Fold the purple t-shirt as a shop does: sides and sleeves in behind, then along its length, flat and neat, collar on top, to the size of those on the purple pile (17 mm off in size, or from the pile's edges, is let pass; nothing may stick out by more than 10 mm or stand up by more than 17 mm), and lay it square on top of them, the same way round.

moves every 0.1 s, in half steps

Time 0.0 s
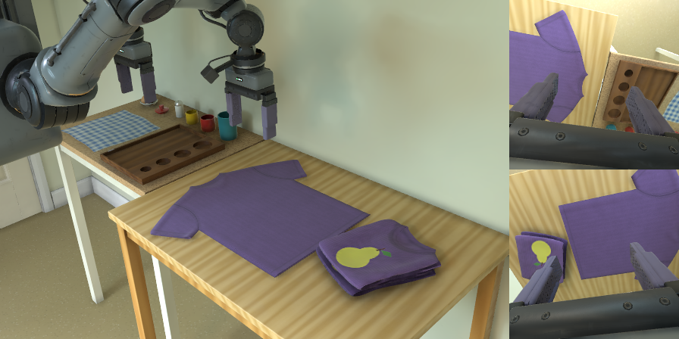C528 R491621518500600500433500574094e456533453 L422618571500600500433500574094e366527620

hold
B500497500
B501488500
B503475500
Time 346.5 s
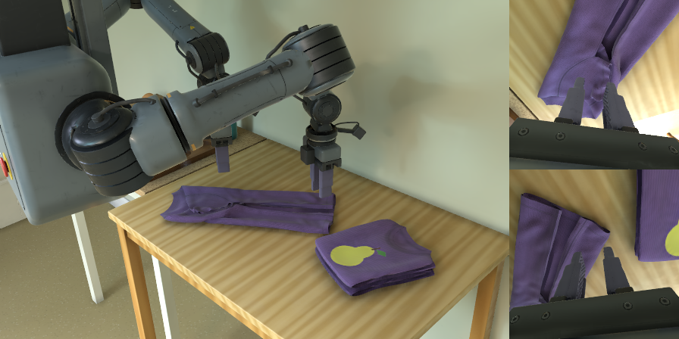C528 R528669532500600500536500407027e519568465 L471664559500600501515501401028e423558603

R498502498500524500500 L528500509500486500500
R500502498500524500500 L528500509500486500500
R500502498500526500500 L530500509500484500500
R498502498500528500500 L530500509500482500500
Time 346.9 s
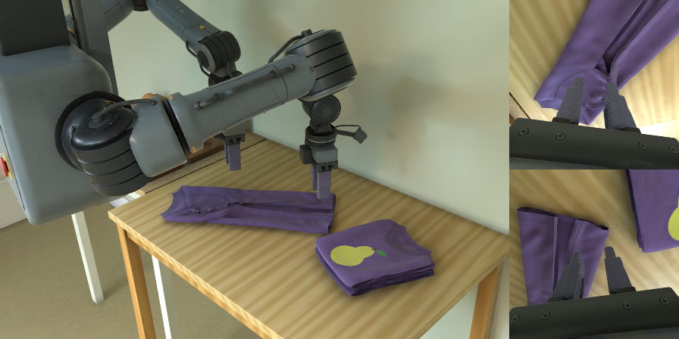C528 R528669532500600500518500402030e520570464 L477664561500600500527501404031e426559602

R498502498500528500500 L532500511500482498500
R498504498500528500500 L532500511500482498500
R498504498500530500500e500500500 L532500509500482500500
R500502498500532500503 L534500508500482500500
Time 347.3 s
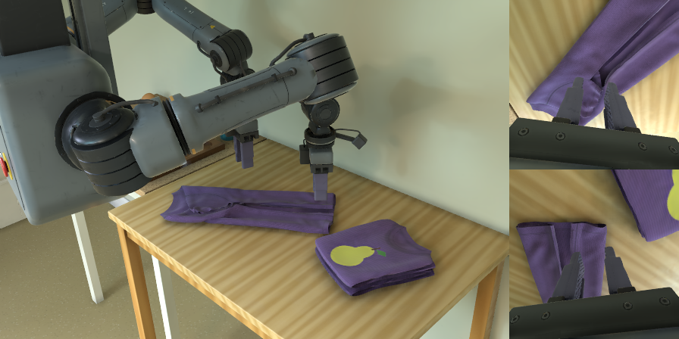C528 R527670532500600500495500400030e521571464 L484664563500600500540500408031e429561600

R500502498500532500500 L534500508500480500503
R498506498500532500500 L534500508500480500500e518502485
R498504498500534500500 L536500506500480500500
R500504498498534500504 L536500506500478500504
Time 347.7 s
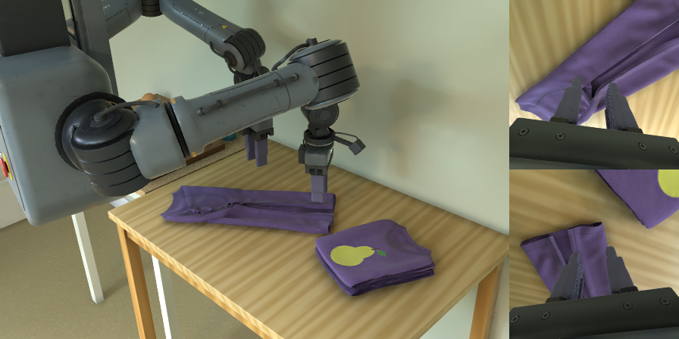C528 R527671531500600500470500405034e521573463 L492664565500600500554500416035e433562597

R500506498500534500500 L536502506500478500500
R498506500500534500500 L536500506500478500500
R500506498500536500500 L535500502500478500500
R498506500500536500500 L535500502500480498500
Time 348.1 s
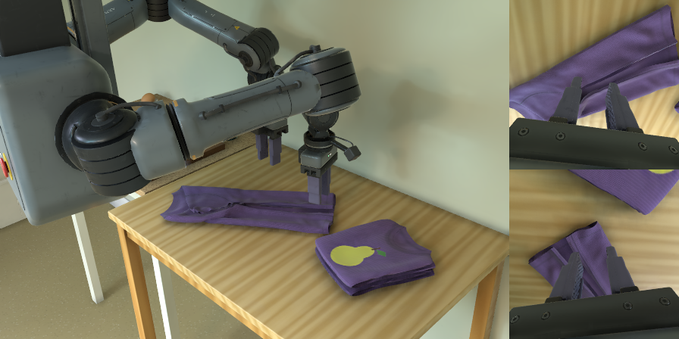C528 R527672531500600500445500416034e522576463 L500664566500600500567500426035e437564594

R500506500500534500500 L535502502500480498500
R500504502502534500503 L533504502500480500503
R500506500502536500500 L535506500500482500500
R500508498502534500504 L535508500500482500500
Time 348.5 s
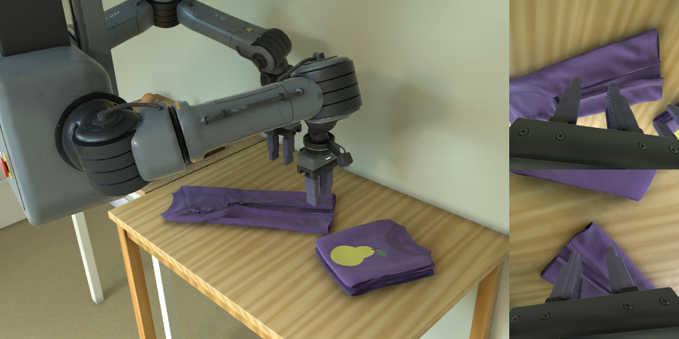C528 R527673531500600501425501434036e523579462 L508665566500600499577500437035e442567590

R500508502502534502500e500498500 L533512501498482500500
R500508502502534502500e498490502 L532514499498482500504
R500508502502534500500e500500500 L532514499500482498500
R498508500502532502500e503506493 L532518497500482498500
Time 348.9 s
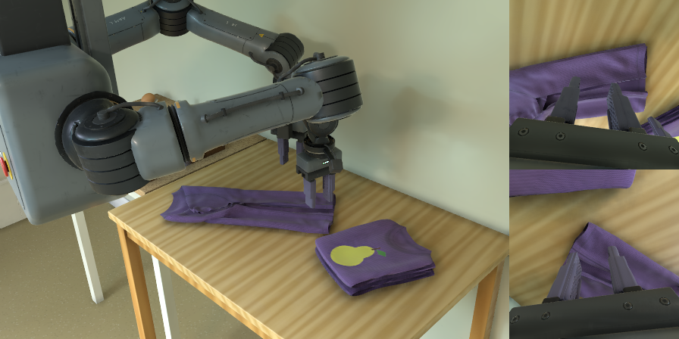C528 R527675531500600502410501455038e523579461 L515668566500600498585499448039e446571585

R498508500502532502500e505512491 L532518497500482500500
R500508502502532500500e503516495 L532518497500482500500
R500510502502530500500e502512498 L530518495500484500500
R498510502502528502500 L526522496498484500500
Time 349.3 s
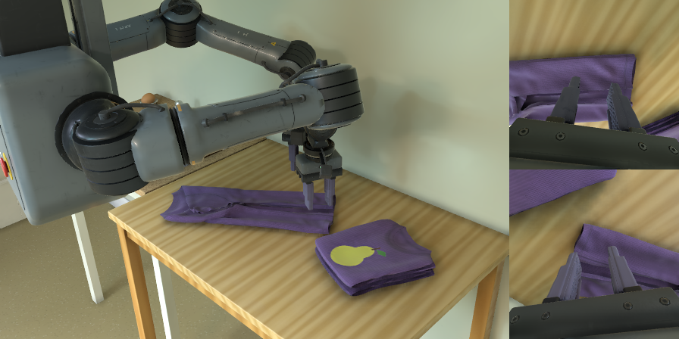C528 R527677532500600504403501478038e523581460 L521672565500600498592499460039e451576579

R498508500502528502500 L528520495498484498500
R500508502502528500500 L528520495500486498500
R500510500502526500500 L525520494500486500500
R498510500502524502500 L523520494500486500500
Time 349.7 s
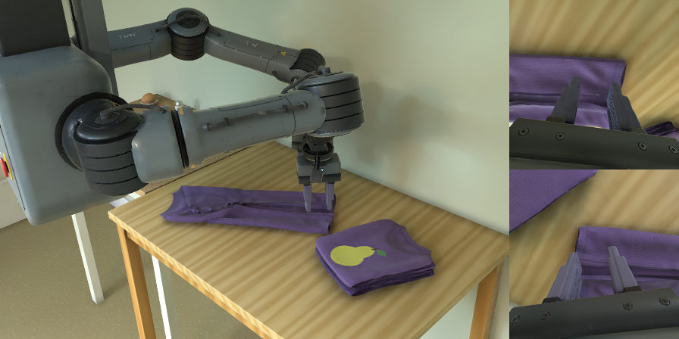C528 R526679532501600506400501498038e524584459 L527677564500600497596499471039e455582572

R500508502502524502500 L521518494500488500500
R500508502502524500500 L521518494500488500500
R500508500500522500500 L519518495500488500500
R500506500500518500500 L517516493500490500500
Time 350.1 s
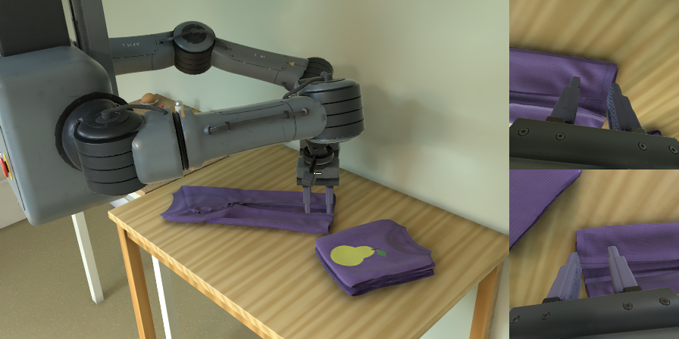C528 R526681532502600506401501516038e524587459 L531681562500600496598499479039e459588564

R498504502502510500500 L511508496500494498500
L504504499
hold
L500500500500500500500
hold
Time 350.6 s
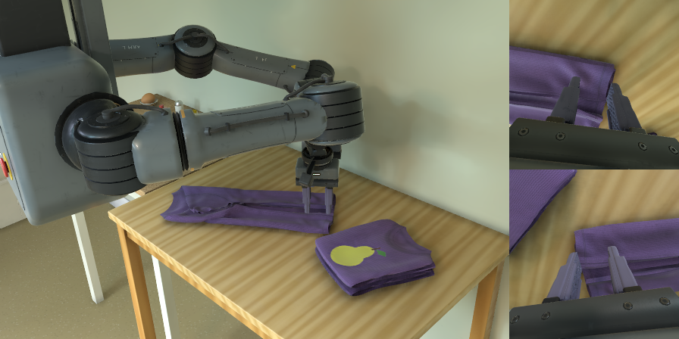C528 R526681532502600507402501519038e524588459 L532681562501600496598498481039e459590562

R502504500 L502504500
R502510500 L502510500
R502516500 L500516498500500502500
R504520499500502502500 L500520500
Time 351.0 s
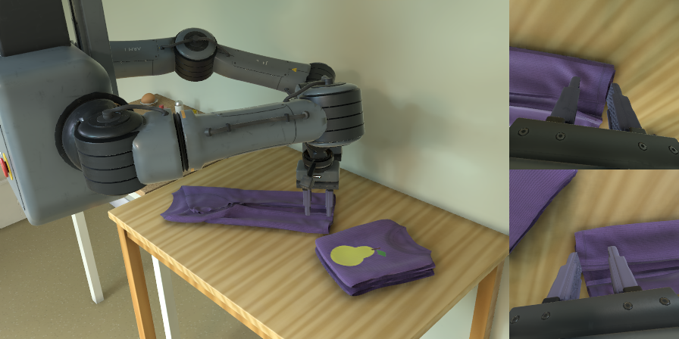C528 R527683532502600507402500518038e524589459 L532683562501600496598499481039e460592560

R504522499 L502522500
R504524497 L502522500500500502500
R504524499 L500522500
R504520499 L502522498
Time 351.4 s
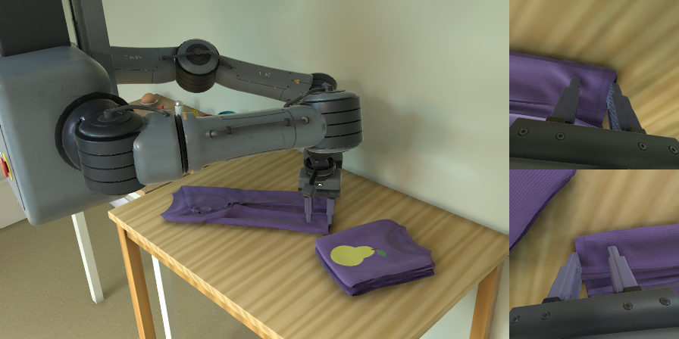C528 R527688532501600507402500519038e524592459 L532688562499600496598500481039e461597555

R502516500 L502516500
R502514498 L502512498
hold
L500502500
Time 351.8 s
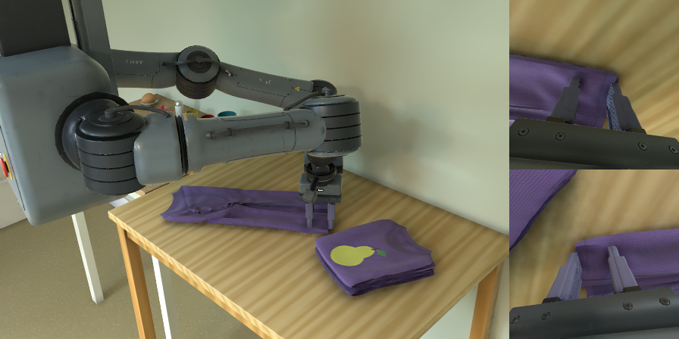C528 R528691532501600507402500519038e524594459 L533691562499600496598500481039e461599553

hold
hold
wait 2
R500502502 L500502500
R500506502 L500504500
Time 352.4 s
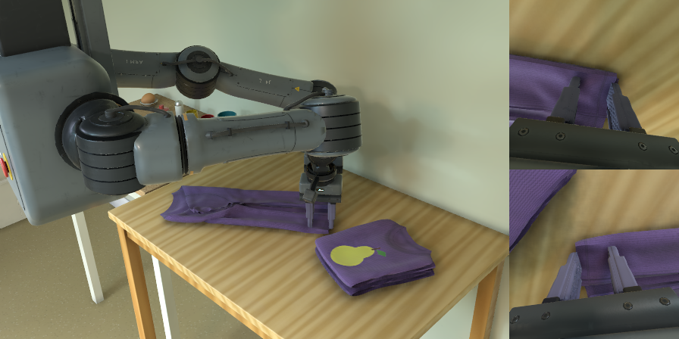C528 R528691532501600507402500519038e524594460 L533691562499600496598500481039e461599553

R500508500 L500506500
R500506500
R500506500 L500504500
L500504500
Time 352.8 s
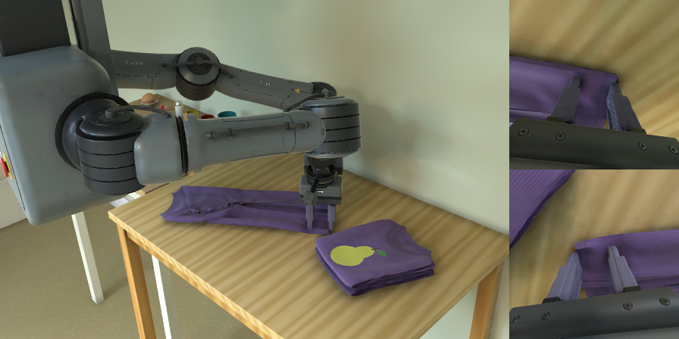C528 R528693532501600507402500519038e524594460 L533692562499600496598500481039e461600553

R500504500 L500504500
R500504500500500500495 L500504500500500500495
R498504500 L498504500
R496506499500500500493 L496504499500500500493
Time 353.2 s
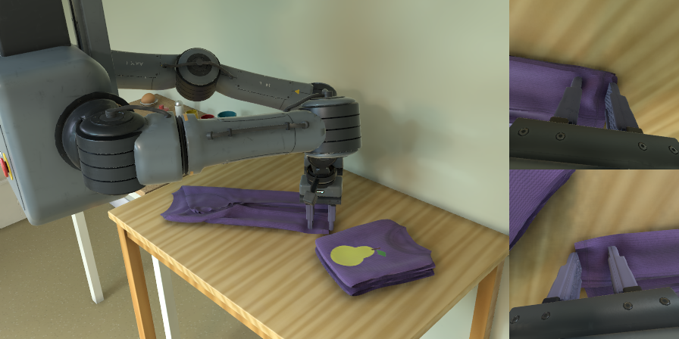C528 R528693532501600507402500519038e524594460 L533692562500600496598500481032e461600553

R494506501500500500504 L494504501500500502496
R492504501 L492504501500500502494
R492506499498500500494 L492506499
R492506499 L492506499500500500496
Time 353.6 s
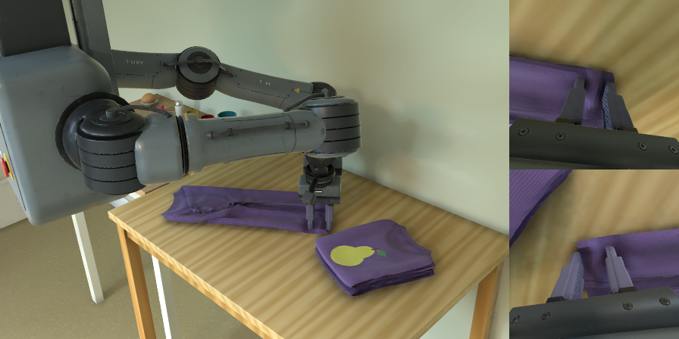C528 R527693532502600506402500519033e523595460 L532693562499600497598500481023e461600554

R492506499500500502493 L492506499
R492506499500500502504 L490506500500500500496
R490506500500500500504 L490506500
R490506500500500500504 L490506502498500502496
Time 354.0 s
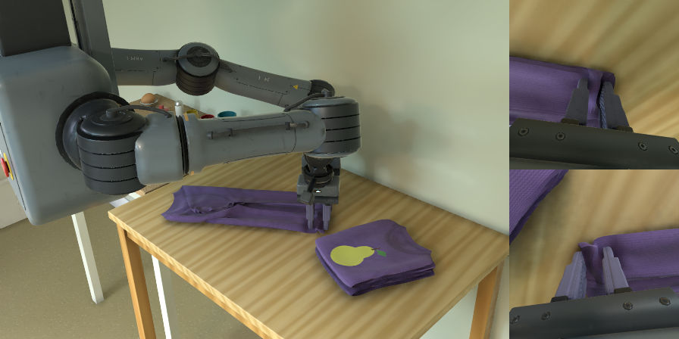C528 R526693533502600507402500520026e523595460 L531693562500600497598500481016e460599557

R490508500 L490506500
R492508499 L492506499500500500494
R488506500 L488506500
R487508498498500502504 L488506500500500502496
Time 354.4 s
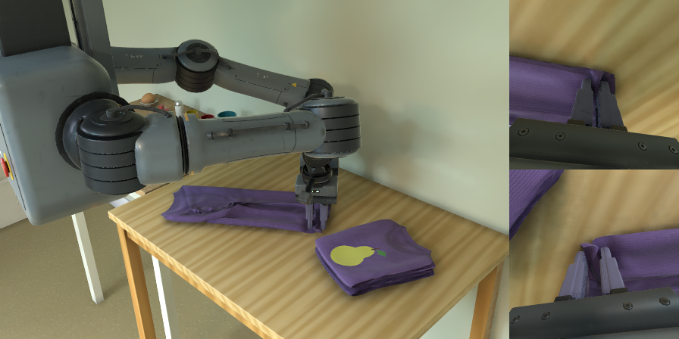C528 R525693533501600507402500520016e523595460 L530693563500600497598500481006e459598560

R490508500 L490508500
R491508497500500500504 L494506499500500500497
R491508497
R493508497500498502504 L494508499
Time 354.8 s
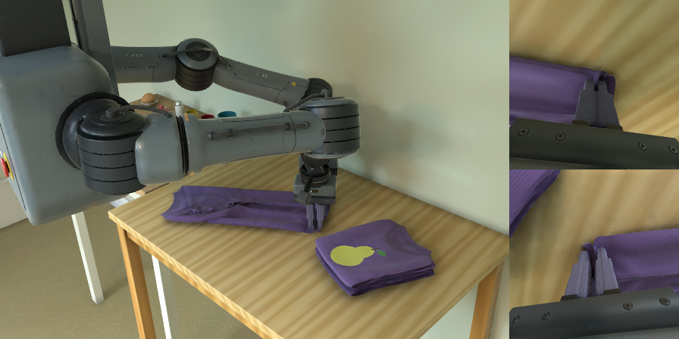C528 R525692533502600507402500520008e523595460 L530693563500600497598500481004e459597561

R493508497498498502500
R496508499498500500504
L494508499498500502504
R495508497500500500504
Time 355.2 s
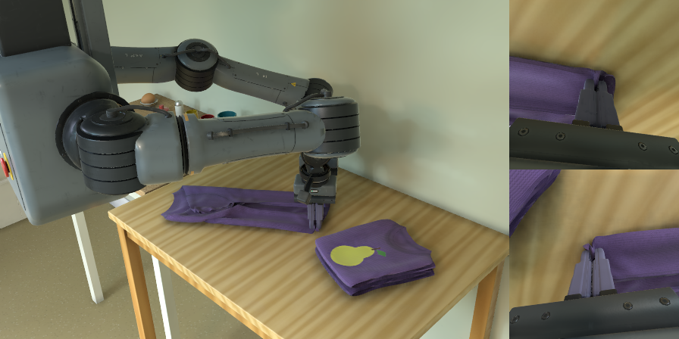C528 R525692533501600507402500519005e523595461 L530693563499600497598500481004e459597560

hold
hold
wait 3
R494498499 L492498499500500500500
R492486499498500498500 L492486499500500498500
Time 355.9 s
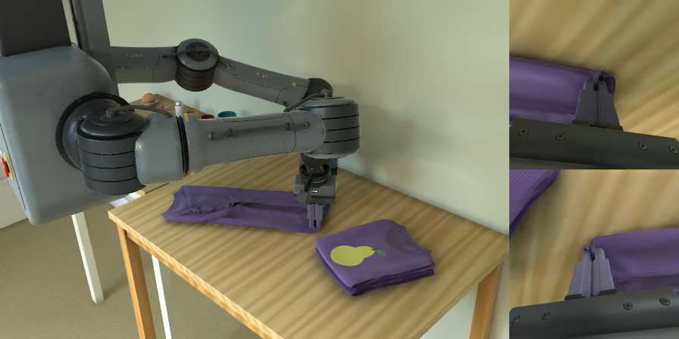C528 R525692533501600507402500519005e523595460 L529692562499600497598500481005e459597562

R490478500 L490476502
R490472504499498496500 L492470501500500498500
R490468504499498496500 L490468502499500496500
R486466502497500496500 L486466502499500496500
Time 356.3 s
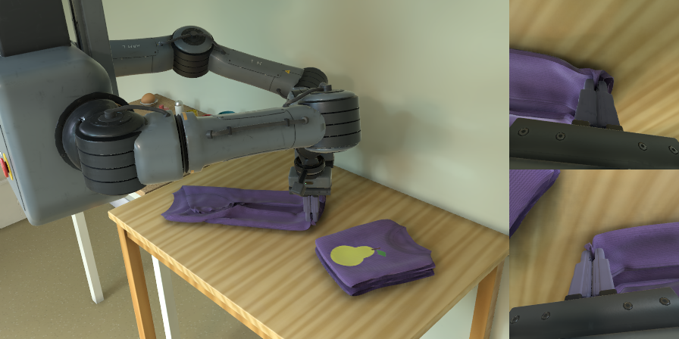C528 R522686533504600506402503519005e523592461 L527686563502600496598498481005e456591570

R484466503497500496500 L484464503499500496500
R482464503499500496500 L482462503497500494500
R479462506499500496500e497462509 L478462504
R477462506499500496500e493448515 L477462506499500496500
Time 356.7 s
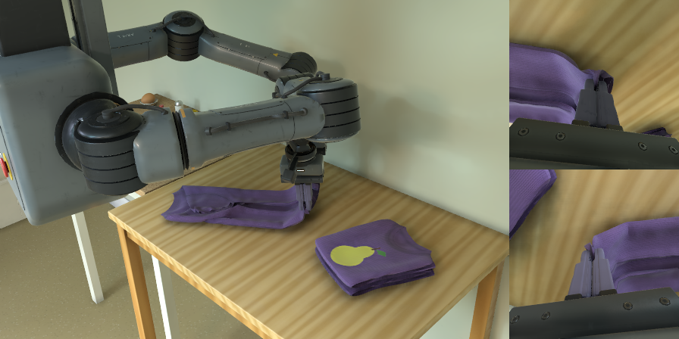C528 R518678534507600505402506519005e523586462 L523678563505600495598494481005e451584581

R477464506e491448516 L476466504
R476468504498500498500e489452516 L474468504500500498500
R476470504497500496500e488454514 L476470504500500498500
R476472504e486456515 L477472506499500496500
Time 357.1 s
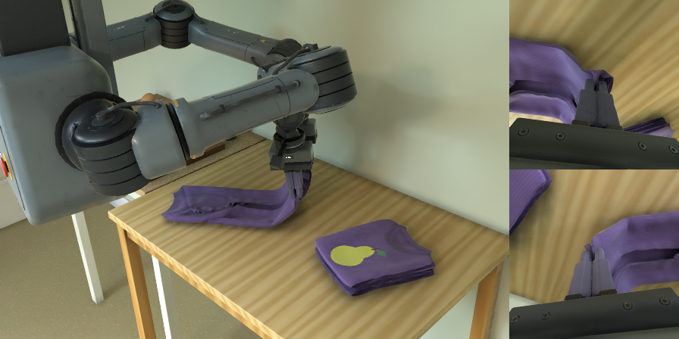C528 R513671535509599504402508519005e521575466 L518671565508600496598492481005e445579589

R481476505500500498500e490466510 L480476503
R485480505500500498500 L482480503
R490488502 L490488502
hold
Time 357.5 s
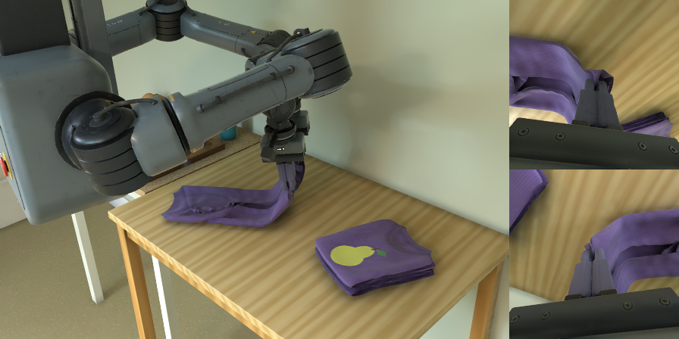C528 R510666536511599504402510519005e519570467 L514666565509599495598490481005e442576593

hold
hold
hold
R492494501 L492494501500500498500
R484486503500500498500e491478508 L486488502
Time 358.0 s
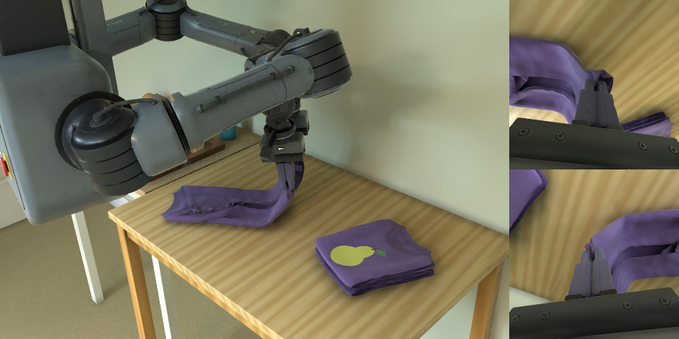C528 R509666536511599504402510519005e519570467 L514666565509599495598490481005e441576594

R479482506e484464513 L481482505500500498500
R479480506500500498500 L479480506498500498500
R476480504 L477480506498500498500
R472480505500500498500 L475480506500500498500
